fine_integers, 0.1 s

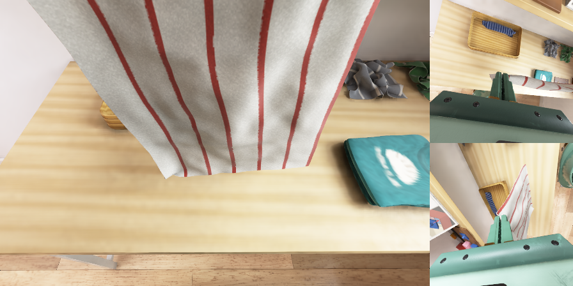R 376 -132 1245, 50 16 -85, -87 7 -49, 2. L 380 133 1249, 50 -17 -85, -4 -99 17, 3. Base. Head 0 54. Camera 196 0 1237, 58 0 -81, 0 -100 0
37618,-13158,124489,-18307,18900,-3272,244,37970,13292,124856,28671,21,7694,267,0,0,0,-4,9492

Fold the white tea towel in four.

35866,-13049,123744,-18319,18863,-3431,0,36119,13383,124611,28720,-26,7837,584,1,1,0,-4,9487
